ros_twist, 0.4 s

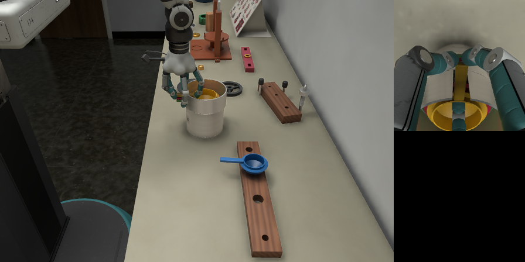R 466 151 884, -4 2 -100, 81 58 -2, 67, tips 0 -15 147, 17 -5 148, 32 44 146, -33 43 148, -53 -17 146. Base. Camera 526 -740 1413, 0 80 -61, 100 0 0

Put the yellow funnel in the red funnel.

twist: {linear: {x: 0.000, y: 0.000, z: 0.000}, angular: {x: 0.00, y: 0.00, z: 0.00}}
gripper: {position: 0.087}
thumb: {thumb_x: 0.000, thumb_y: -0.044, thumb_z: 0.001}
index: {index_x: 0.051, index_y: -0.017, index_z: 0.018}
middle: {middle_x: 0.000, middle_y: 0.000, middle_z: 0.000}
ring: {ring_x: -0.059, ring_y: 0.075, ring_z: 0.003}
little: {little_x: 0.000, little_y: 0.000, little_z: 0.000}
cmd_vel: {linear: {x: 0.000, y: 0.000}, angular: {z: 0.000}}
